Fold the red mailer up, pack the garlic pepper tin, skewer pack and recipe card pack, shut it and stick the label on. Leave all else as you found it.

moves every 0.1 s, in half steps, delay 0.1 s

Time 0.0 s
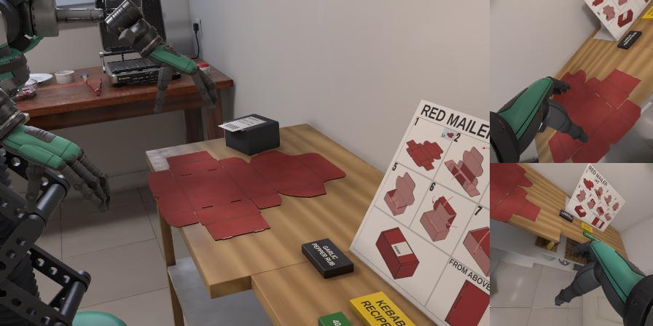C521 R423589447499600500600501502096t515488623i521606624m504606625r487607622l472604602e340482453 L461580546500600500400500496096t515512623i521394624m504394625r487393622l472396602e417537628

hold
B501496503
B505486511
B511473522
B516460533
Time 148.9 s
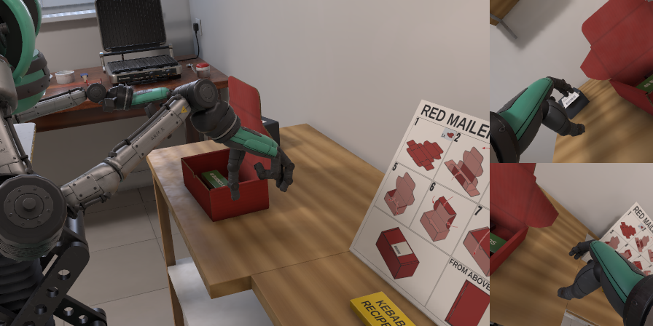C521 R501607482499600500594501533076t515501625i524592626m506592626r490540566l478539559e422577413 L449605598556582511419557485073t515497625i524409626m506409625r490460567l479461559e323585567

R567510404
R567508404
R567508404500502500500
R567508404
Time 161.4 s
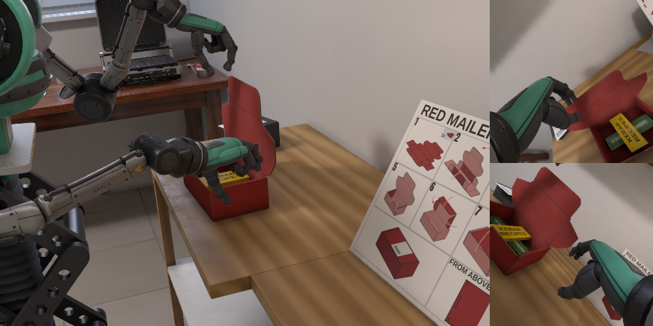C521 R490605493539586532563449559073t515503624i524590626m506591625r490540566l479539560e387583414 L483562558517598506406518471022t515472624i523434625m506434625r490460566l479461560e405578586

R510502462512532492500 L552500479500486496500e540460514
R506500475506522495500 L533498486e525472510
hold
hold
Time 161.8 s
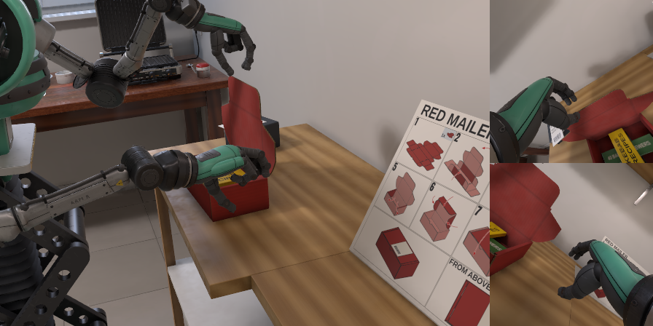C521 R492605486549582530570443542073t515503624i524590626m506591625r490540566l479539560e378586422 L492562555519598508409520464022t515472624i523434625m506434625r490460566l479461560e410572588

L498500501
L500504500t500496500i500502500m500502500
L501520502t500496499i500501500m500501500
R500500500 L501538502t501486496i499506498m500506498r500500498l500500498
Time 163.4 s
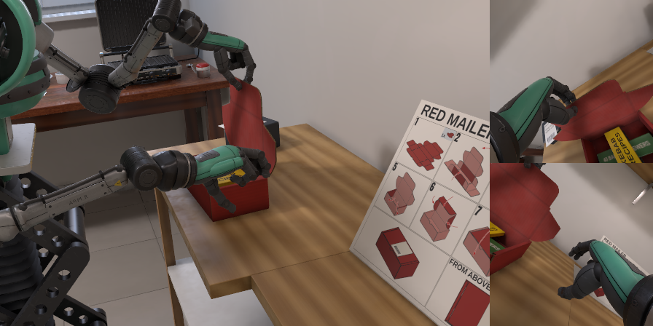C521 R492605486549582530570443543073t515503624i524590626m506591625r490540566l479539560e378586422 L492572555519598507409521465003t516460623i523441625m506443625r490460565l479461559e405576589

Lt503476487i498511496m499512494r500500497
L498500501501500497500t503476487i498512495m499514493r500500497l501499497
L493500499505498487500t503477488r500500497
L487500495510498475500
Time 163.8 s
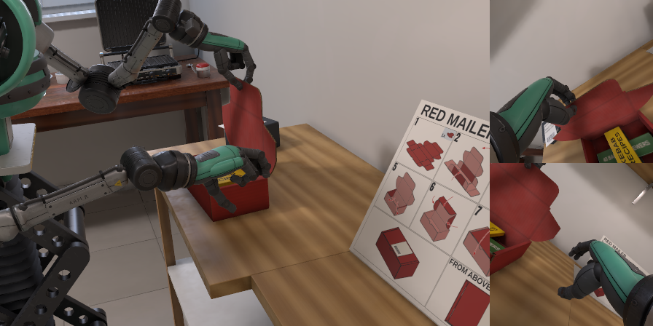C521 R492605486549582530570443543073t515503624i524590626m506591625r490540566l479539560e378586422 L492572555521597508409522465000t516456621i523443624m505444624r490460562l479460556e404577589

L481502493513500467500i498512495r500500497l500500498
L481502493512500465500l500500498
L482504495513500467500
L484506494513500467500r500499498l500499498e458508524
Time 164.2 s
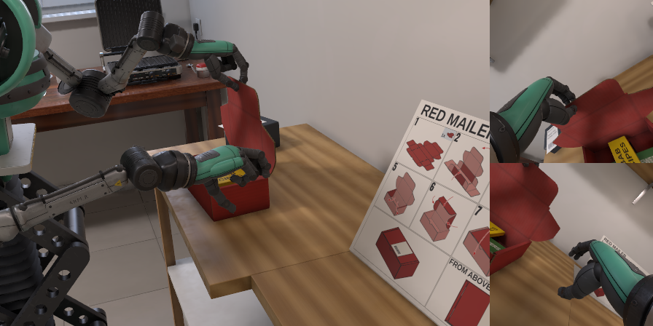C521 R492605486549582530570443543073t515503624i524590626m506591625r490540566l479539560e378586422 L489572554542589516417545467000t516456621i523443624m506444624r490460559l479460553e395581593

L481510493513498467500
L479516492512498465500
L476524492513500467500t503478489i498514494m500515492r499499499l500499499
L476532492513500467500
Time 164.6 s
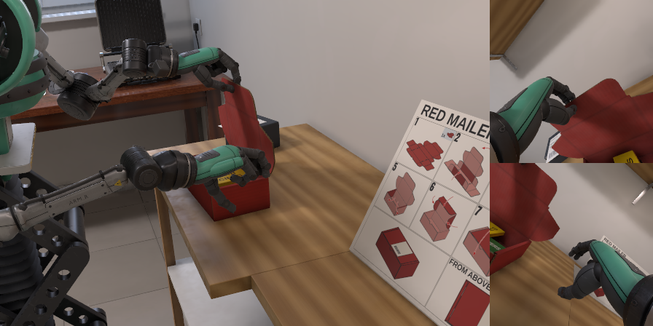C521 R492605486549582530570443543073t515503624i524590626m506591625r490540566l479539560e378586422 L486573553562575524431567472000t516454621i523442624m506443625r491459557l479459551e386583597

L479544492511500468500t503480490m498517491r499498499
L482558491512500470500t502481491
L488568494512498474500t502480489i497515494m495516492e472506502
L495574498512498479500
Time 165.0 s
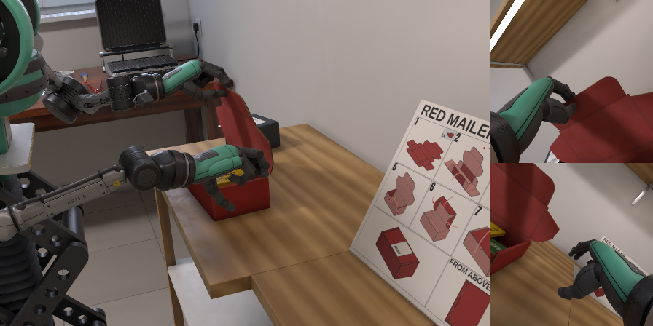C521 R491605486549582530570443543073t515503624i524590626m506591625r490540566l479539560e378586422 L481578551578554530450584479000t516450619i524439625m508440626r490457556l478458551e378584598

L503554501507500488500
hold
Lt504476487i497514495m498516493
hold
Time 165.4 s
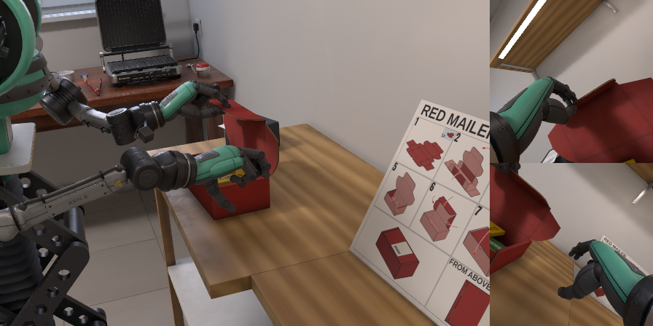C521 R492605486549582530570443543073t515503624i524590626m506591625r490540566l479539560e378586422 L480585551583545532458589484000t516454621i524441625m507440625r490457556l478458551e376585598

hold
R510502506501496497500 Lt502484492i498509497m499511496
R517502512503494496500 Lt501496498i500502499m500503499
R519502513505492496500 Lt500501500i500499500m500499500
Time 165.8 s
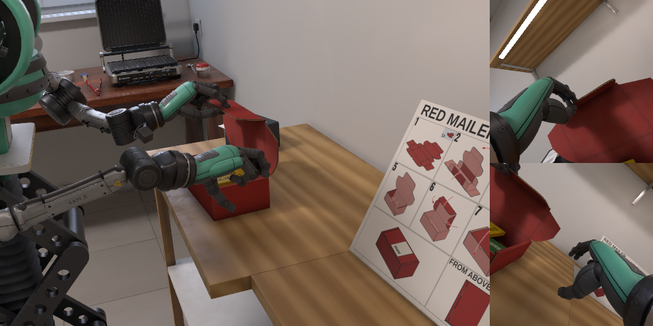C521 R492605487549581531568442544073t515503624i524590626m506591625r490540566l479539560e380586421 L480585550583546532458589484000t515454621i524440625m507440625r490457556l478458551e376585598

R518502514505492496500 Lt500501500i500499500m500498500
R518502514505490496500 L504506503t500502500i500498500m500498500
R518502514505490496500 L504504503t500502500i500498500m500498500
R519500513505492496500 Lt500509501i500495500m500496500r500501502l500501501
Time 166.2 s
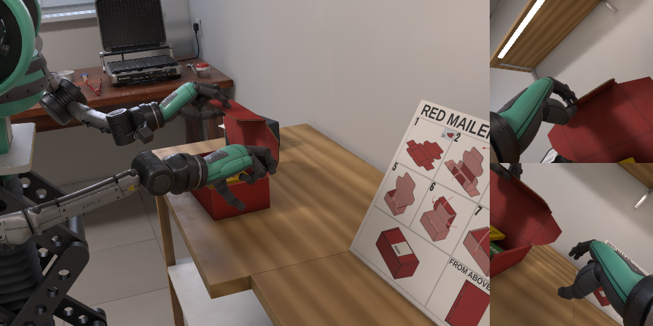C521 R496606490550579537564438546073t515503624i524590626m506591625r490540566l479539560e387584415 L480585550583546532457589484005t515457622i524437625m507437626r490457556l478458551e376585598

R518502514505492496500 L504500503499498503500i500497500m500498500r500502503
R518502514505492496500 L496484502494496512500t500514502i500492500m499493499r500502506l501502505
R518502514505492496500 L488462499491496522500t500509502i500495500m499497499r500500504l501501503
R518502514505492496500 L476434492489498528500t500512501i499490499m499492499r500500503l501502504
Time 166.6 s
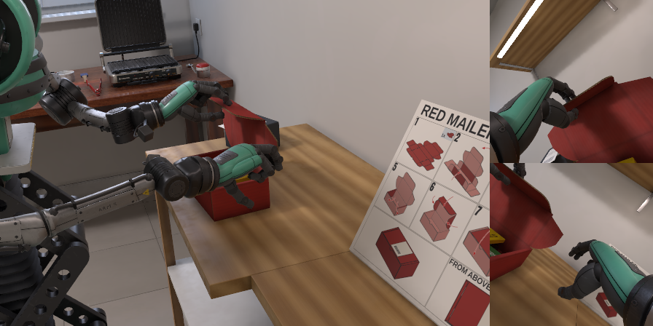C521 R500606493550576542559435547073t515503624i524590626m506591625r490540566l479539560e395582411 L480583550580551532453586481023t515468623i524430625m507430625r490459560l478460554e376585598

R517500512504492494500 L464422495491502527500t500506501i499497500m499496500r500500502l500501504e513500498
R515500513504490494500 L461456534494508520500t500510500i500494500m500493500r500500502e478476546
R518502514505490496500 L466502581497516512500t500512500i500492500m500491500r500500502e432440599
R519500516505492496500 L468526609498522505500t500517500i500486500m500487500r500500502l501500502e400404625
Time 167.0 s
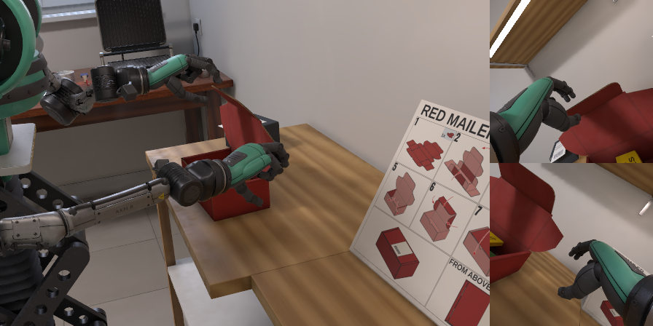C521 R503607496550573547554431549073t515503624i524591626m506591625r490540566l479539560e406576406 L473573554571565526438576478040t515478624i524423625m506424625r490459563l478461558e371580607

R517502516503492496500 L468532613497524504500t500516500i500486500m500487500r500500502e398376620
R515500517505492496500 L467530611498522505500t500511500i500492500e404354601
R517500512505492496500 L472532604498522505500t500506500i500498500r500501501e421346576
R517502512505492496500 L490548591499524503500
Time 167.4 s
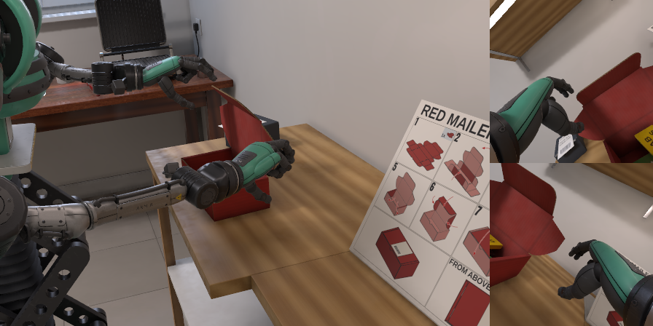C521 R507607499549570552549428550073t515503624i524591626m506591625r490540566l479539560e416571403 L466579576572568513433573488072t515496624i524409625m506410625r490459565l479461560e352552628

R519502511505492496500 L512568581501524497500
R519502513505492496500 L526582574499524494500
R519502513503490496500 L531586569499526494500
R518502514503490496500 L531588565499526494500e515536490
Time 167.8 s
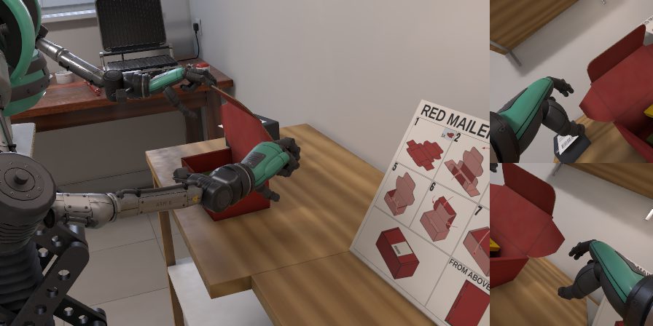C521 R511607502548567557544425550073t515503624i524591626m506591625r490540566l479539560e426565403 L468593592575567500433575500073t515497624i524409625m506409625r490460566l479461560e348547629

R513502514505492496500 L531584556499524494500e531536492
R500502524 L526554517500516496500e532530493
R490500534e502516514 L519520480
R488498526e498512510 L509502472
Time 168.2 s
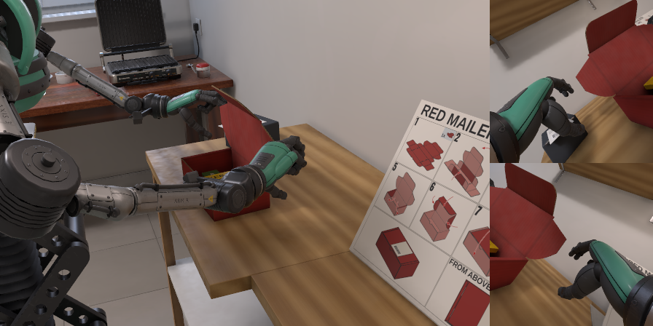C521 R512608506547564561540423551073t515503624i524591626m506591625r490540566l479539560e430565406 L474608599576564489436577509073t515497624i524409625m506409625r490460566l479461560e354553627

Re499504503
hold
R498502501
hold
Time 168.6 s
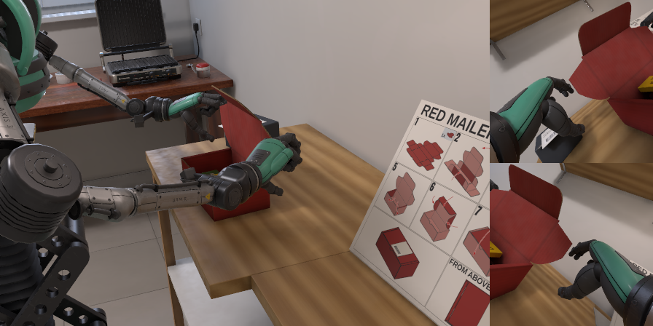C521 R511608508547564561540423551073t515503624i524591626m506591625r490540566l479539560e430566406 L475608596576564490436577509073t515497624i524409625m506409625r490460566l479461560e354554627

L499498498
R489504501 L496500491
R476506500 L489502485
R462508494 L474504479
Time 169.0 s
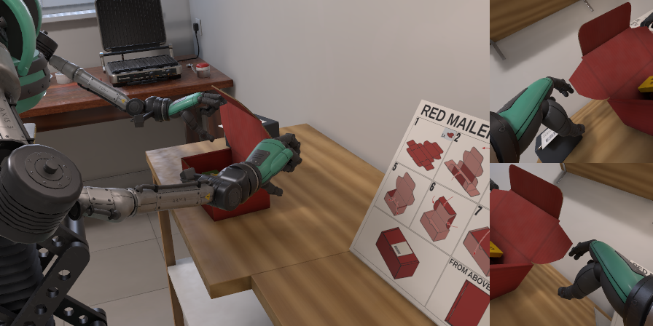C521 R510608508547564561540423551073t515503624i524591626m506591625r490540566l479539560e428567406 L475608595576564490436577509073t515497624i524409625m506409625r490460566l479461560e354554627

R458506487 L462506481
R471506490 L469504486
R487502495
hold
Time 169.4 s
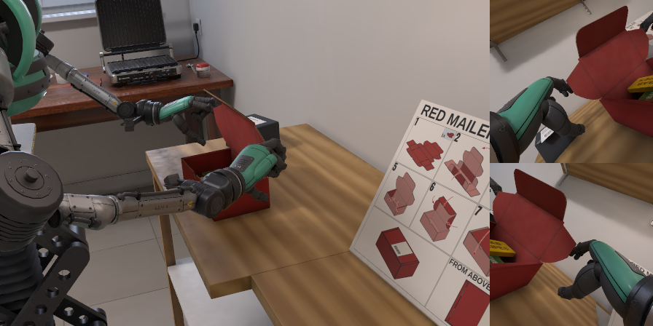C521 R503609506547564561540423550073t515503624i523591626m506591625r490540566l479539560e424567403 L469608592576564490437577509073t515497624i523409625m506409625r490460566l479461560e351552627

Li501500500
hold
hold
L499500498
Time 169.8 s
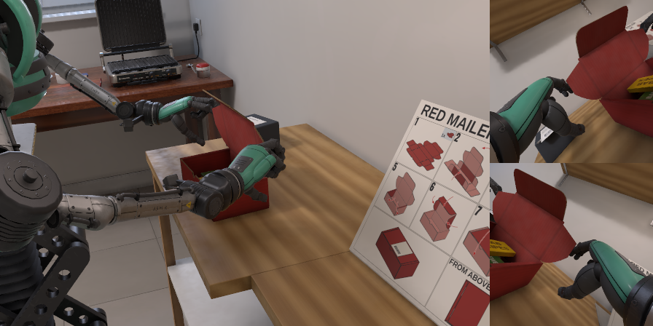C521 R503609506547564561540423550073t515503624i523591626m506591625r490540566l479539560e424567403 L469608592576564490436577509073t515497624i524409625m506409625r490460566l479461560e351552627

hold
Ri501499499
R498500501
Li501501500
hold
Re495506503
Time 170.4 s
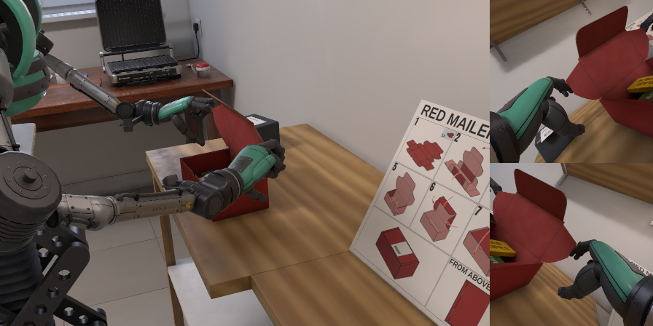C521 R503610506547564561540423550072t515503624i524590625m506591625r490540566l479539560e424567403 L469609592576564490437577509073t515497624i524409625m506409625r490460566l479461560e351553627

Ri500501501e485514505
Re477522509
Re476524509
R499500498e478522510
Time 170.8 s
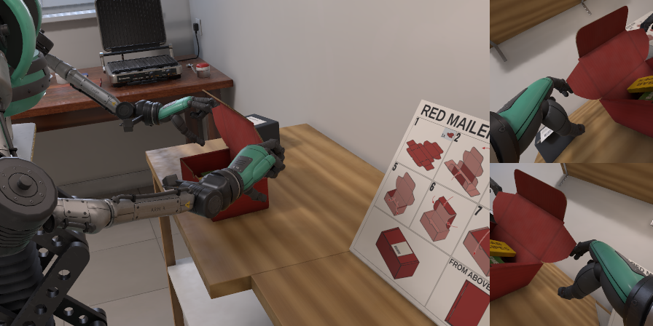C521 R503609507547564561540423550073t515503624i523591625m506591625r490540566l479539560e420571405 L469609592576564490437577509073t515497624i524409625m506409625r490460566l479461560e351553627

Re480518510
R500500500i501499500e483518510 Li500500501
Re485516510
Re481520511 L500500500500498500500
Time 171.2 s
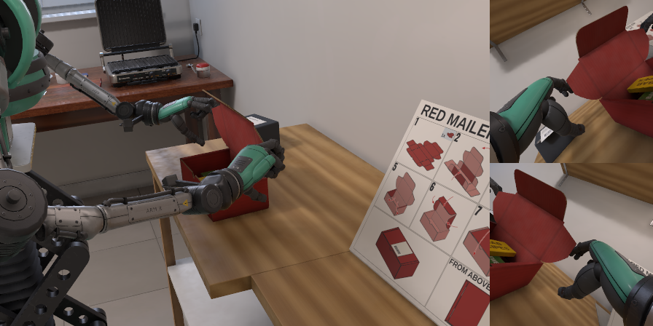C521 R503610507547564561540423550073t515503624i523591625m506591625r490540566l479539560e416574407 L469609592576564490437577509074t515497624i524409626m506409625r490460566l479461560e351553627

R498500501499510498500 L501498497500488500500
R497500504499522498500 L500498496500478500500i500501500
R495498503498530501500 L499498494500472500500
R495498503498530501500 L499498494501470502500i500501499
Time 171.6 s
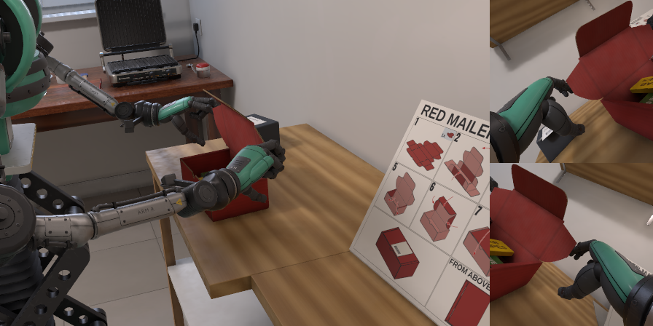C521 R503609507553564556544423546073t515503624i524591625m506591625r490540566l479539560e406583413 L469608592577564497436577502073t515497624i523409626m506409625r490460566l479461560e350556626

R496498502500530500500 L499498494501470502500
R496498502499528498500 L500498496501472502500
R495500503500518500500 L499500494500482500500i501499500
R494500505 L498500492
